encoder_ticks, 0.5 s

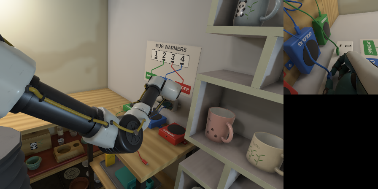R joints 38 34 71 47 -54 -78, 654 -503 121, 53 -45 -72, 67 75 3, 4, tips 19 34 106, 18 60 108, 6 45 62, -10 44 55, -22 42 51. Torso joints 297. Base. Camera -142 -463 472, 93 12 -35, 16 -98 8
2476,2438,2854,2587,1438,1164,4,19,34,106,18,60,108,6,45,62,-10,44,55,-22,42,51,297,0,0,2048

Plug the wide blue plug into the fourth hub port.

2425,2441,2929,2557,1435,1207,11,19,28,107,17,65,108,6,45,62,-10,44,55,-21,42,51,297,0,0,2048
